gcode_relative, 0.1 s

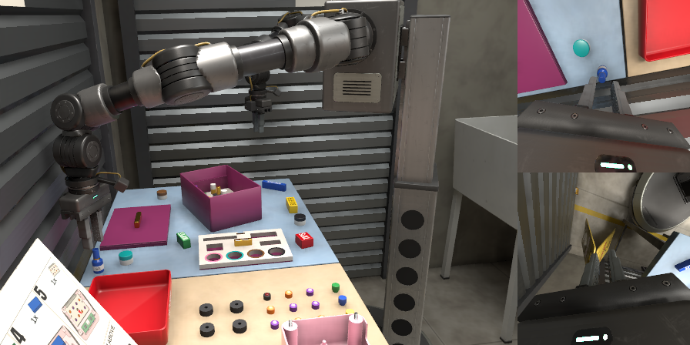R 461 -280 132, 0 0 -100, -84 54 0, 19. L 564 590 84, 0 0 -100, -2 100 0, 27. Base. Camera -83 1327 553, 30 -89 -33, -95 -31 -2

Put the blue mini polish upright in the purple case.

G4 P0
